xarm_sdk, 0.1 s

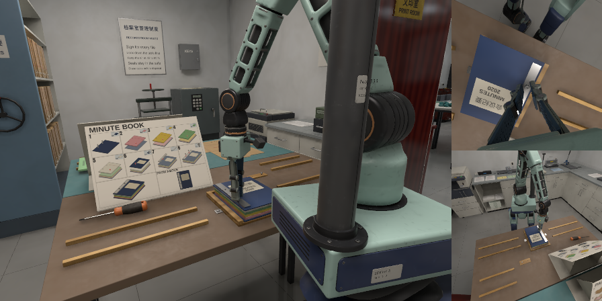R 333 185 73, 0 0 -100, -82 58 0, 19. Base. Camera -381 355 411, 95 -18 -27, -20 -98 -3
arm.set_servo_cartesian([332.8, 184.8, 73.3, 179.9, -0.3, -125.2])
arm.set_gripper_position(119)
base.move(0.0, 0.0, 0.0)

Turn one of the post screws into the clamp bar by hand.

arm.set_servo_cartesian([332.7, 184.7, 73.4, 180.0, -0.3, -98.0])
